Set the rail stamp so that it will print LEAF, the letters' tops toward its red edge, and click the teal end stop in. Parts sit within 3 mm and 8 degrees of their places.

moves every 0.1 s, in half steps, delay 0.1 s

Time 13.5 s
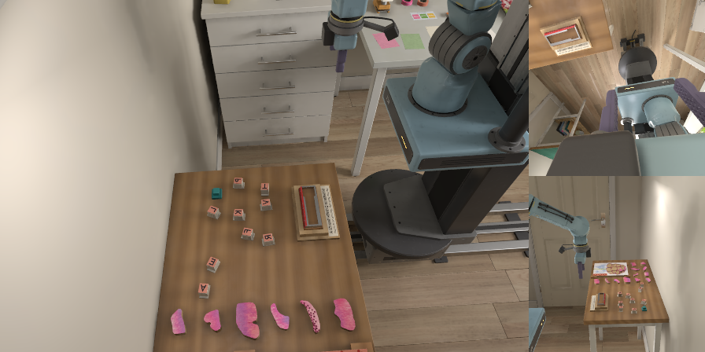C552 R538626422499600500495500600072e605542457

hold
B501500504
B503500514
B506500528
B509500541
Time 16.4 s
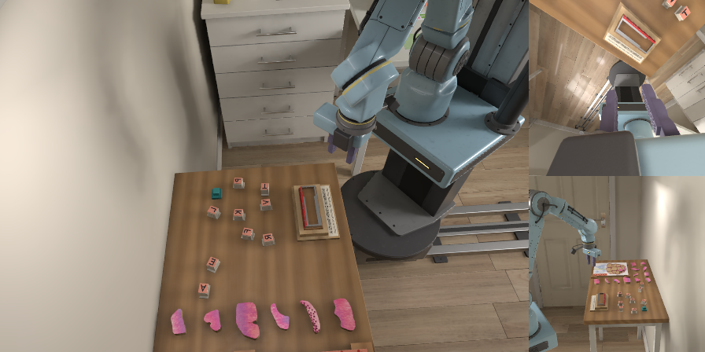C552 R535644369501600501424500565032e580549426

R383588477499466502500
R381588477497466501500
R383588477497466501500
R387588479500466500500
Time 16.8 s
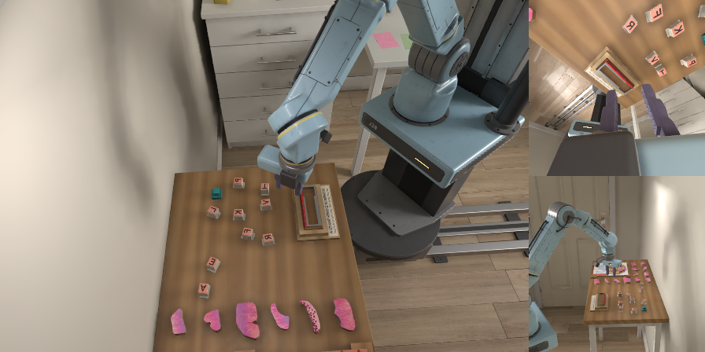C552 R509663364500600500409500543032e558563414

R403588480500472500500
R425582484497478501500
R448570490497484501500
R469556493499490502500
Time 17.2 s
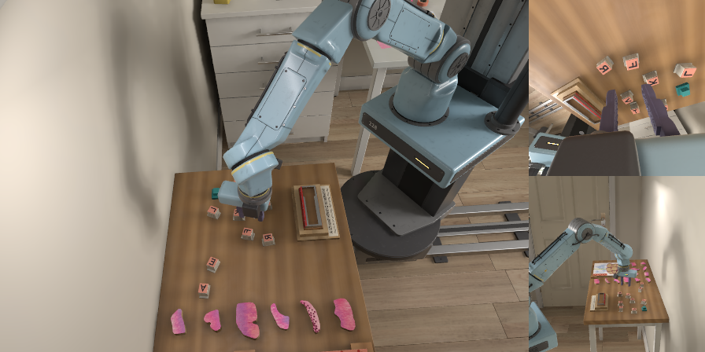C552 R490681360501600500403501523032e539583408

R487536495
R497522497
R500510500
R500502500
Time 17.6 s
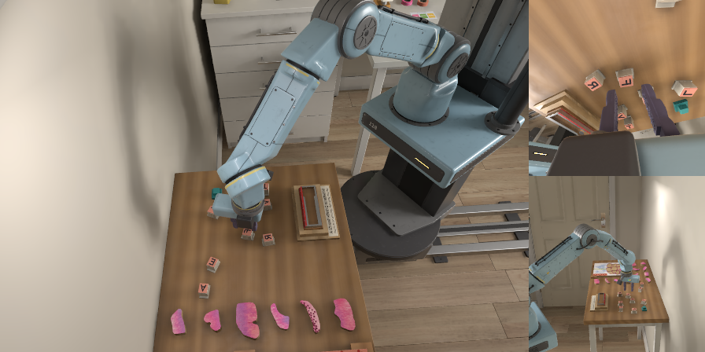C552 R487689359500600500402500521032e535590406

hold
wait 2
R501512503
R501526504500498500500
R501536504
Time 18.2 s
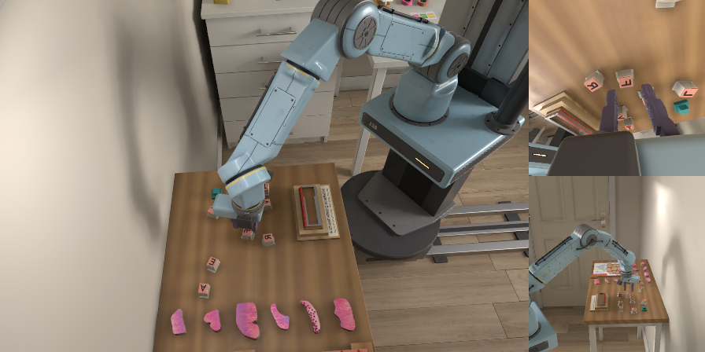C552 R487690360500600500402500521032e534592406

R499536502
R500528500
R498518499
R497510501
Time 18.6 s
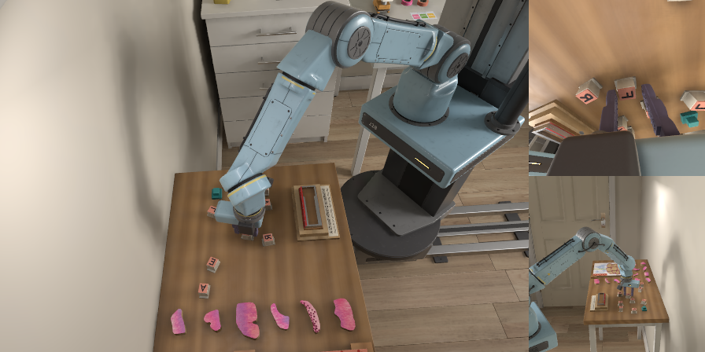C552 R487697360500600500402500520032e532595405

hold
hold
R500500500500500500468
hold
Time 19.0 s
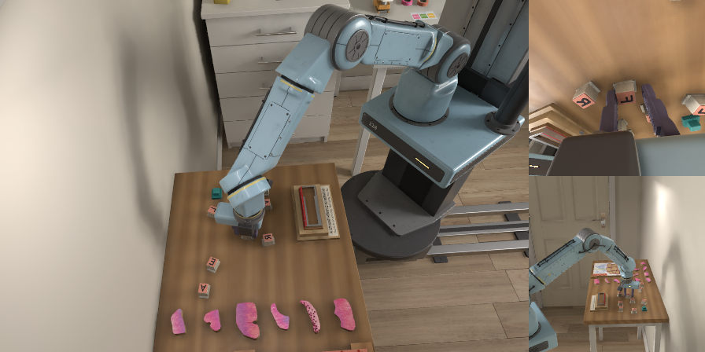C552 R487698360500600500402500520032e532596405

hold
hold
hold
hold
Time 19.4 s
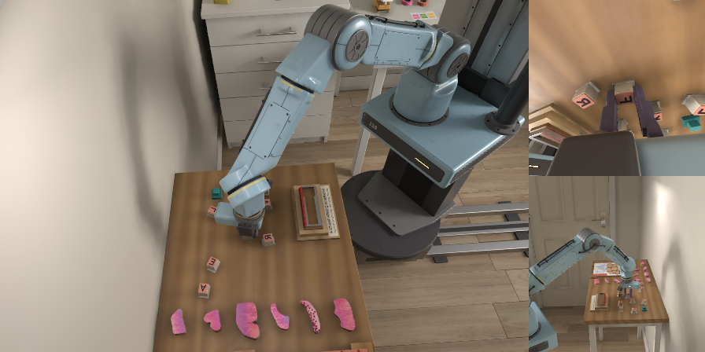C552 R487698360500600500402500520021e532596405

R502484501500498500500
R507466505
R522452514500496500500
R540448525500492500500
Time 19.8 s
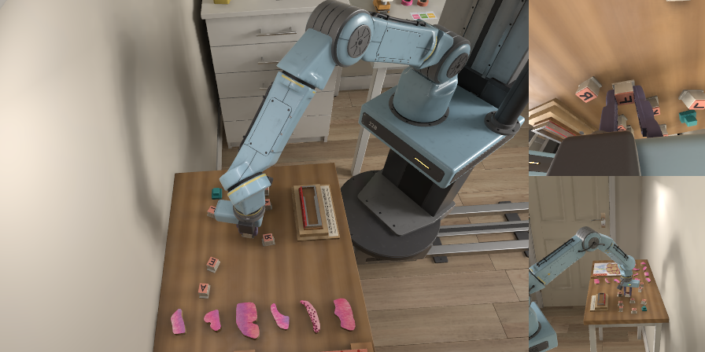C552 R488693361500600500402500519021e534590407

R562460541500488500500
R580482554500486500500
R594496563500484500500
R601498568501482498500
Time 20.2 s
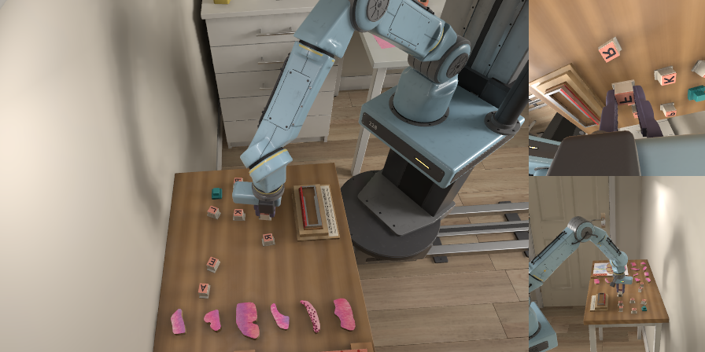C552 R500687369499600500401499511021e540579412

R592500563501482498500
R579502552500486500500
R559500538500490500500
R537500526501492498500
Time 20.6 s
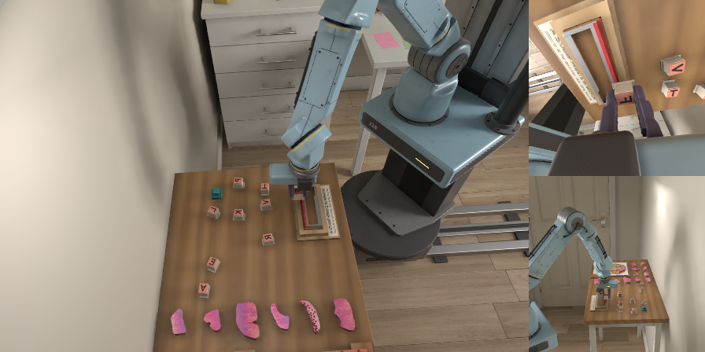C552 R520687383499600500400499499021e548568418

R519500513
R507500505
hold
hold
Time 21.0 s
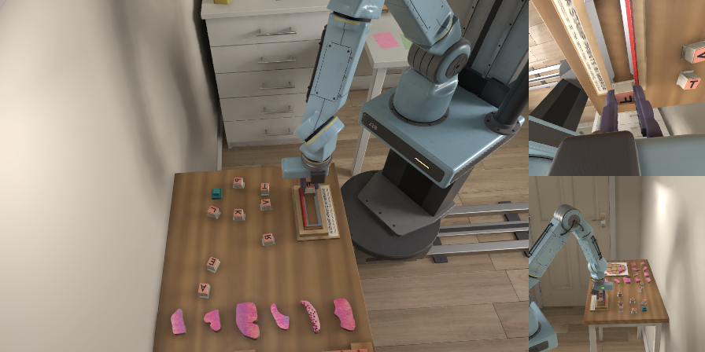C552 R525687386500600500400500495021e550566419

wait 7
R499502502
R501506504499498502500
R500508506
R499510502
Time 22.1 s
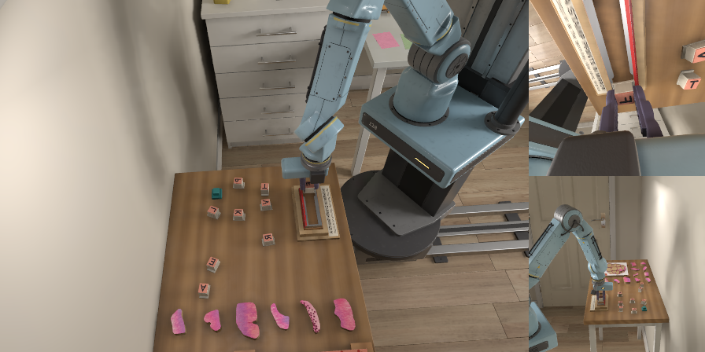C552 R525687387500600500400500494021e550566419

R500512500
R500512500
R500512500
R500510500
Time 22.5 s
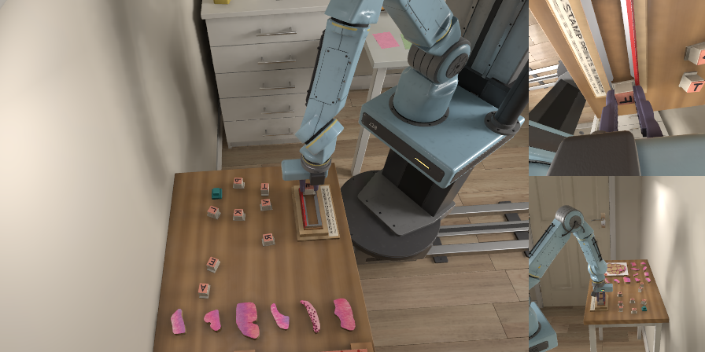C552 R525690387499600500400499494021e549568418

R500508500
hold
hold
R500500494
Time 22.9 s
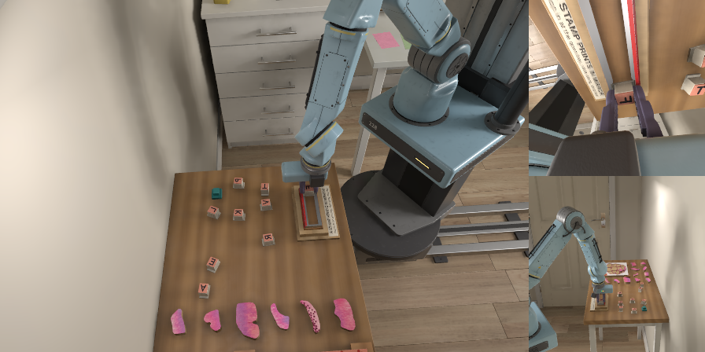C552 R525691387499600500400499494021e548568417

R501500485
R502500471
R500500458
R501500443
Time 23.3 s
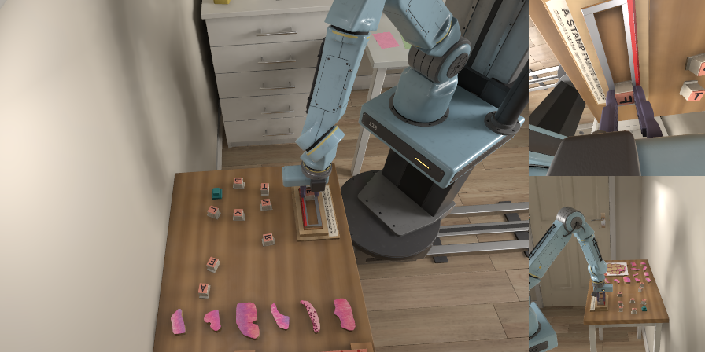C552 R525691383499600500400499494021e549569416

R504500436
R504500442
R503502450
R499500466
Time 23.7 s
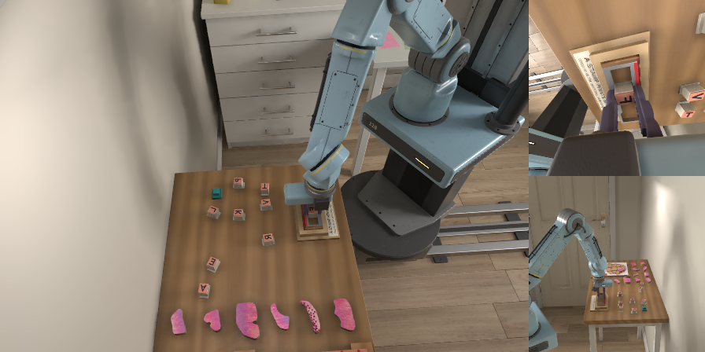C552 R526691370499600500400499494021e550572409

R499500478500500500500
R500500489
R500500494
hold
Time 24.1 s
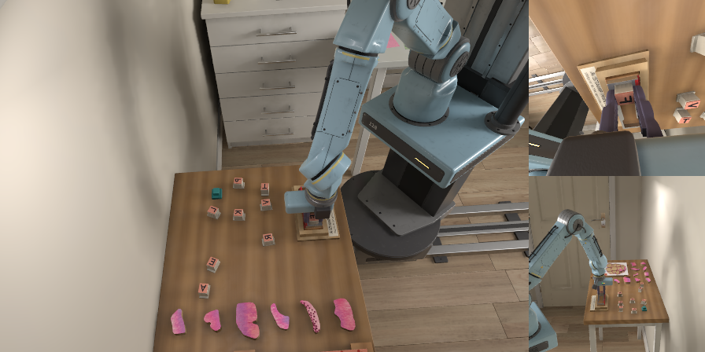C552 R526691366499600500400499494021e550573406

hold
R501500498500500500511
hold
hold
hold
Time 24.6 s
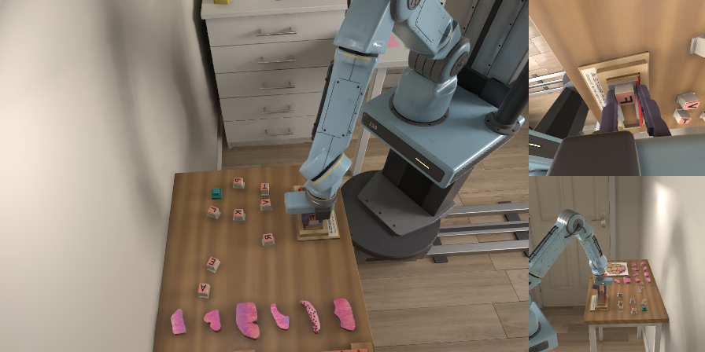C552 R526691365499600500400499494031e551574405

hold
hold
R502488501
R502474501
R493466495502494501500
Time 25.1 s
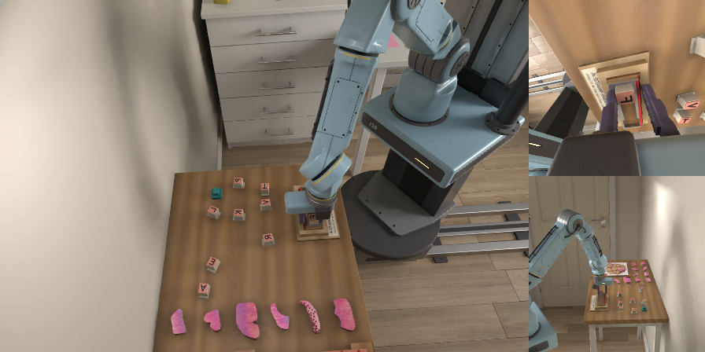C552 R526690365499600500400499494032e551573406

R479468488504488499500
R461482480510476501500
R440496472514464503500
R417500458518450504500
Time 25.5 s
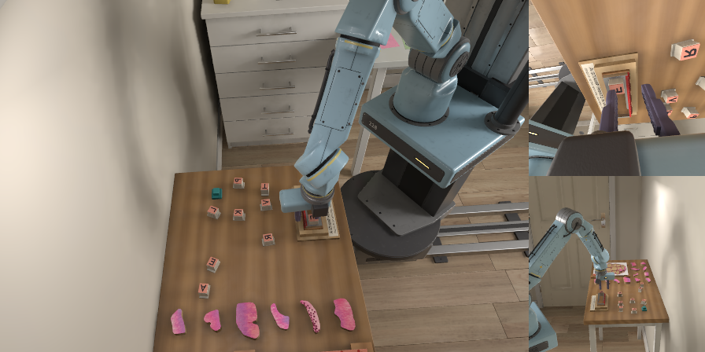C552 R520684362498600505402499480032e550574405

R399500449521442507500
R392500445521438512500
R389500443521434514500
R385500442519432517500
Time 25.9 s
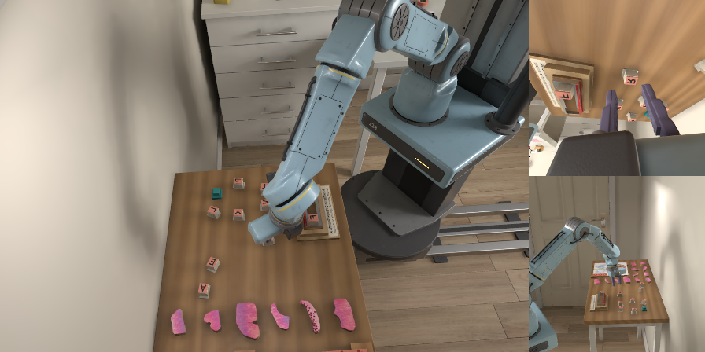C552 R501684352489598516416499445032e544586398

R386500440517434519500
R389500437513434522500
R390500439509436522500
R406504447506446519500
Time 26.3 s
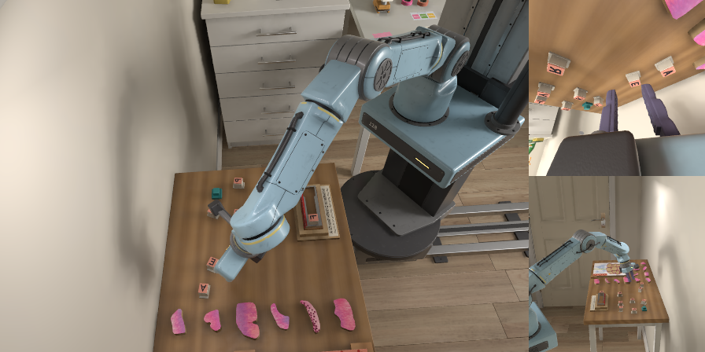C552 R477684339467593518453500412032e540604389

R426508459505458517500
R449518469502470513500
R469524480499480508500
R486520491499490504500
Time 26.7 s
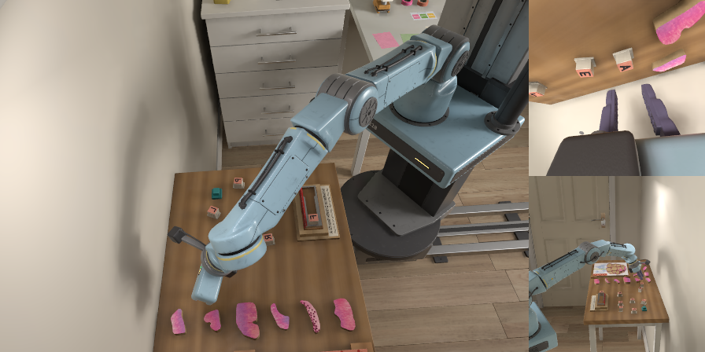C552 R461686330452587509484501401032e536620386

R495514496
hold
R500502500
hold
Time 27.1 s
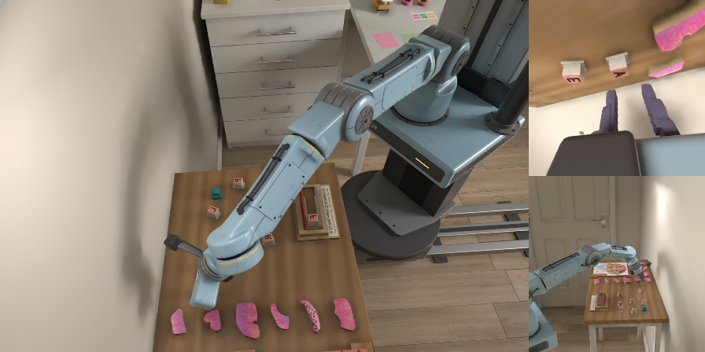C552 R459689328450586506488500401032e535624385

hold
hold
R501506503500498500500
R504512506500494500500
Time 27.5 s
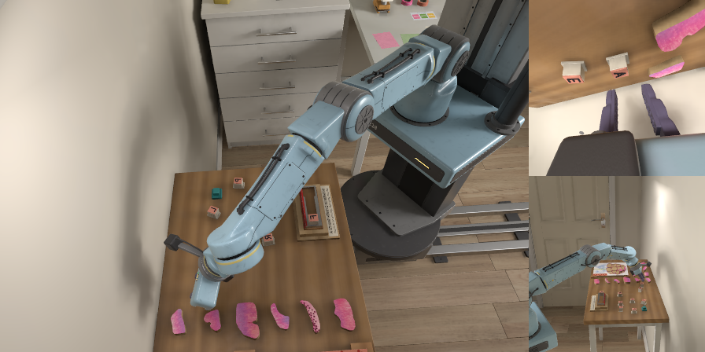C552 R459689328450586506488500401032e535623385

R504518506500494500500
R502520505500494500500
R501526503
R500526500
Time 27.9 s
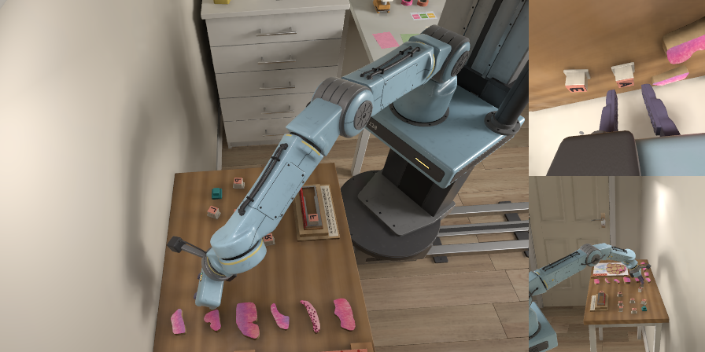C552 R459693330450586504493500400032e535622387

R501522498
R499514497
R499508497
hold
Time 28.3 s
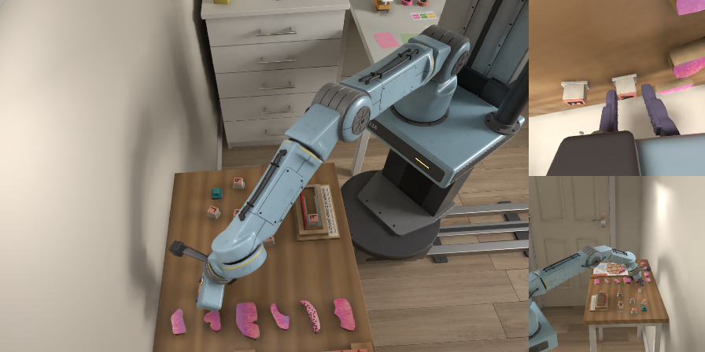C552 R459697329450586504493500400032e534625386

hold
R500498500500500500468
hold
hold
